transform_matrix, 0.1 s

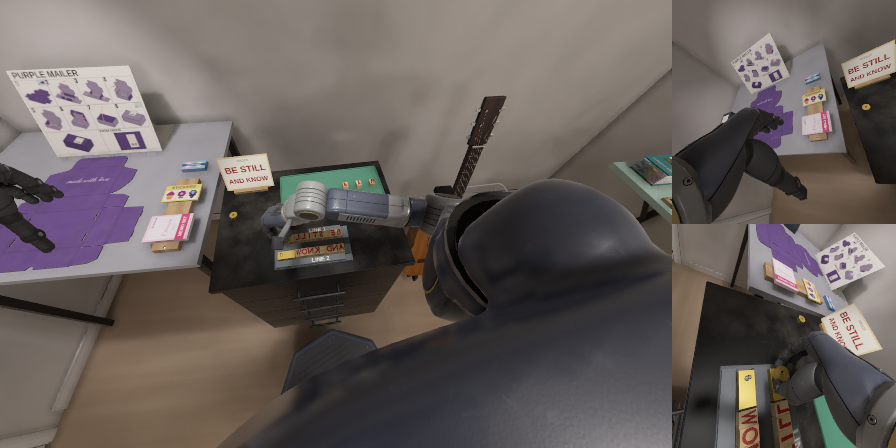R 458 -61 866, -1 1 -100, 82 58 0, 16, tips 14 31 124, 24 62 126, 6 62 125, -10 43 56, -22 42 51. L 511 264 1141, 0 0 -100, -100 0 0, 96, tips 15 12 123, 21 -106 124, 4 -106 125, -13 -107 122, -28 -104 102. Base. Head -31 57. Camera 95 -35 1443, 47 -28 -84, -51 -86 0
right matrix: -0.575 0.818 -0.006 0.458 0.818 0.575 0.008 -0.061 0.010 -0.001 -1.000 0.866; gripper: 0.016; thumb: 0.014 0.031 0.124; index: 0.024 0.062 0.126; middle: 0.006 0.062 0.125; ring: -0.010 0.043 0.056; little: -0.022 0.042 0.051
left matrix: 0.000 -1.000 -0.003 0.511 -1.000 0.000 -0.001 0.264 0.001 0.003 -1.000 1.141; gripper: 0.096; thumb: 0.015 0.012 0.123; index: 0.021 -0.106 0.124; middle: 0.004 -0.106 0.125; ring: -0.013 -0.107 0.122; little: -0.028 -0.104 0.102
base: 0.000 0.000 0.000
head: -0.534 0.996

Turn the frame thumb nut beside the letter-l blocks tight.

right matrix: -0.150 0.989 -0.003 0.457 0.989 0.150 -0.003 -0.060 -0.002 -0.003 -1.000 0.867; gripper: 0.001; thumb: 0.019 0.051 0.117; index: 0.021 0.050 0.122; middle: 0.006 0.052 0.121; ring: -0.011 0.043 0.056; little: -0.021 0.041 0.051
left matrix: 0.000 -1.000 -0.003 0.511 -1.000 0.000 -0.002 0.264 0.002 0.003 -1.000 1.141
